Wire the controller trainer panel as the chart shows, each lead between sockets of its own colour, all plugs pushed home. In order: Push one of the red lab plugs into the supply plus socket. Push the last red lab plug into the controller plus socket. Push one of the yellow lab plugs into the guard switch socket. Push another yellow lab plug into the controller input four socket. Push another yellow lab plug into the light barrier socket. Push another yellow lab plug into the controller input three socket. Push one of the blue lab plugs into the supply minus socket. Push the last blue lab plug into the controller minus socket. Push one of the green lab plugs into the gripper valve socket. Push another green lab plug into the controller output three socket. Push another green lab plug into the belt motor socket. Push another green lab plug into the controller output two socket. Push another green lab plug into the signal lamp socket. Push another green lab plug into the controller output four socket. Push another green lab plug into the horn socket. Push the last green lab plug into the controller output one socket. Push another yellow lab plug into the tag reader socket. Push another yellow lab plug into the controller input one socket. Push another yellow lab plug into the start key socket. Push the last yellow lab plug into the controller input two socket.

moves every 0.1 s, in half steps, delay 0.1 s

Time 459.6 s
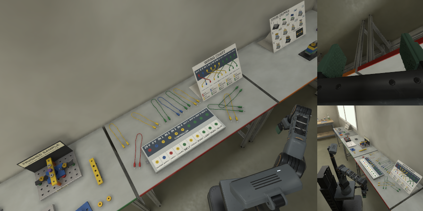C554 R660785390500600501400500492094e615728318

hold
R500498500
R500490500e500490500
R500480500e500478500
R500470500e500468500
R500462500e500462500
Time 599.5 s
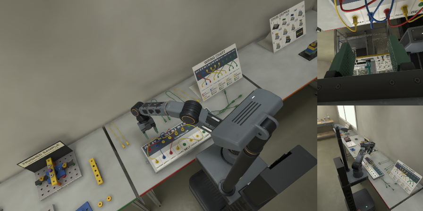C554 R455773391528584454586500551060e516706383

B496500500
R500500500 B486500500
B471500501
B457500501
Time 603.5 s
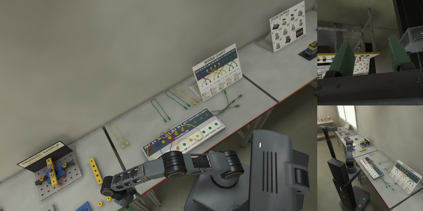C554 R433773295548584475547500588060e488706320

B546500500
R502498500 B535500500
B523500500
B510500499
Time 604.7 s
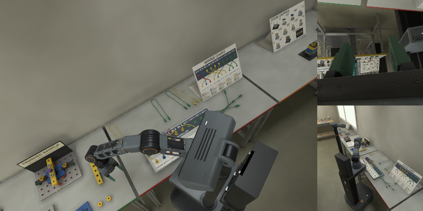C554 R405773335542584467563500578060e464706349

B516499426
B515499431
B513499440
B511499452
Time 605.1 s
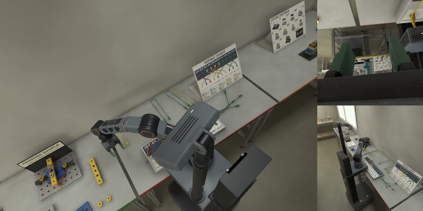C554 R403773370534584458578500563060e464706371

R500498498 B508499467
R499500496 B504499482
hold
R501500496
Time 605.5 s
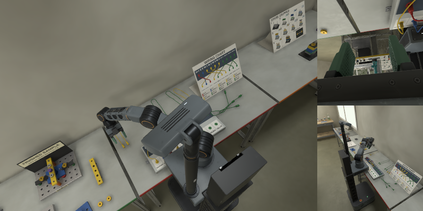C554 R404773387529584455584500554060e465706381

hold
hold
R505496505502504498500 B500500500
R513490514505508493500
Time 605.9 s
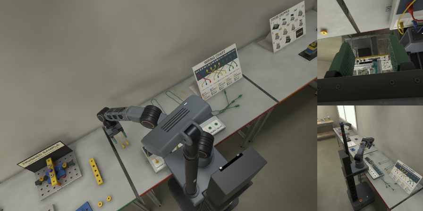C554 R404773386530584455584500554060e465706381

R531478530511518485500
R548466545516526476500
R562458555521534471500
R567456556524536469500
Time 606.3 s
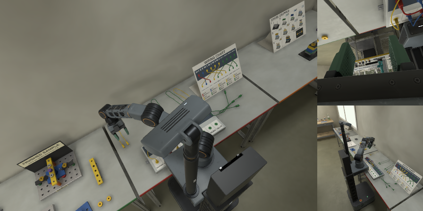C554 R410769392533584457589487543060e468702383

R568458555524538469500
R570462555524540467500
R572468555526540466500
R572474555526538466500
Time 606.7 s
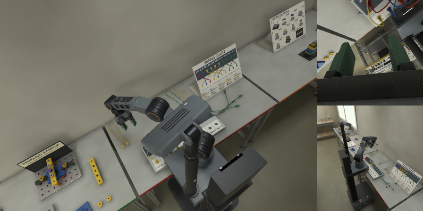C554 R425761403540583460592462513060e476695385

R572480555526538466500
R572488555526540466500
R572494555526540466500
R570498555524538469500
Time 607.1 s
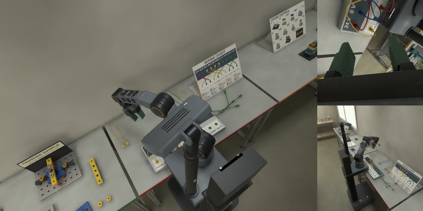C554 R440757415549579462579442479060e482691389

R570502555524538467500
R570506553526538466500
R570510553526538466500
R570512553524538469500
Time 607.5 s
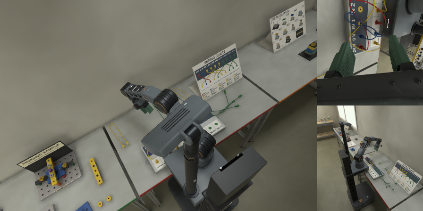C554 R455757426556573461553432449060e486691394

R570514553524540469500
R570518551524540469500
R568522551526538466500
R568526553526538466500
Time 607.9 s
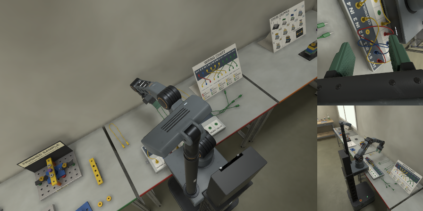C554 R469760437560567456519435426060e490693401

R568530553524538467500
R568536553524538469500
R567544556524538469500
R565550556524538469500
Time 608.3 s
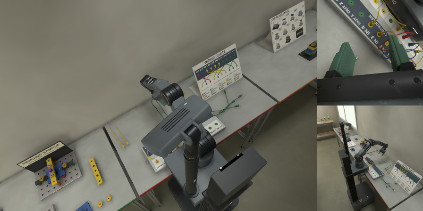C554 R484766448562560450482449416060e494699410

R567558556524538467500
R568564553526538466500
R569574549524538469500
R568582545524536469500
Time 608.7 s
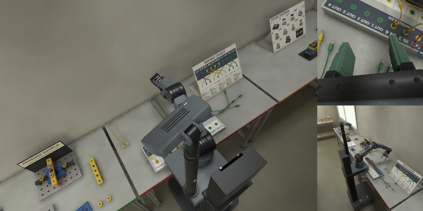C554 R498778460560555442448472419060e499710421

R564590536521532471500
R556592525518526476500
R537578513511516485500
R517558505505506493500
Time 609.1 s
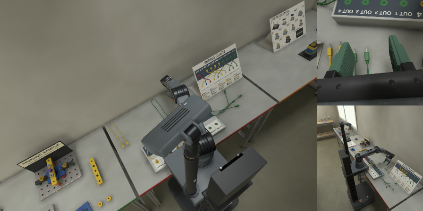C554 R511796467556552436426496432060e505727430

R504530501
hold
hold
hold
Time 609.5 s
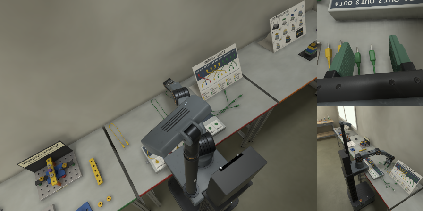C554 R514804468556551435424500435060e506733432

R498514502500498502461
R499526506
R501532506500496500500
R501532506
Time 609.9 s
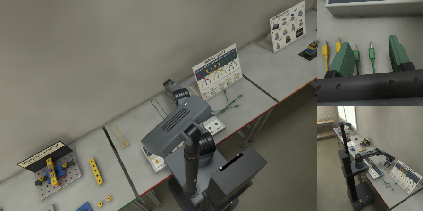C554 R513807469557552436425500434054e505735432

R501534504502498500500
R500534502
R500528500
R500520498
